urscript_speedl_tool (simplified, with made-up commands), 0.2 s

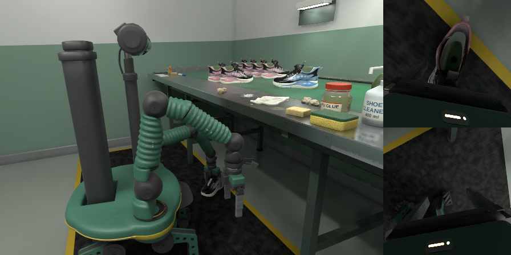R 142 582 828, 0 100 0, 21 0 -98, 110. L 129 935 1594, 9 99 12, 78 0 -62, 110. Base. Camera 989, -1 30 95, 100 4 0

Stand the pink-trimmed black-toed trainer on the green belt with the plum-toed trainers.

right: speedl(in_tool([0.000, 0.000, 0.000, 0.00, 0.00, 0.00]), a=5)
right: rq_move(0)
left: speedl(in_tool([0.000, -0.001, 0.016, 0.00, 0.00, 0.00]), a=5)
left: rq_move(0)
set_base([0.000, 0.000, 0.00])
